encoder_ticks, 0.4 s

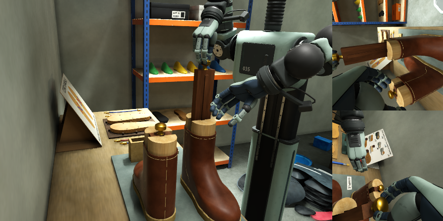R joints 160 -4 48 99 26 -25 1, 470 73 1236, 0 1 -100, 93 38 1, 23, tips 12 20 104, 20 56 106, 5 56 105, -8 35 50. L joints 136 57 38 100 19 -36 -152, 545 231 1123, 65 -18 -74, 33 94 6, 51, tips 13 -8 104, 18 -71 105, 3 -71 106, -10 -72 102. Torso joints 813. Base. Camera 987 601 1325, -56 -77 -32, -82 58 3
3873,1997,2592,3174,2347,1767,2063,23,12,20,104,20,56,106,5,56,105,-8,35,50,3590,2701,2476,3186,2260,1633,317,51,13,-8,104,18,-71,105,3,-71,106,-10,-72,102,813,0,0,2048

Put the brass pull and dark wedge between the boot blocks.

3856,1992,2588,3198,2343,1806,2073,7,14,35,101,19,48,104,5,50,103,-9,36,48,3590,2701,2476,3185,2260,1633,317,51,13,-7,104,18,-71,105,3,-71,106,-10,-71,102,813,0,0,2048
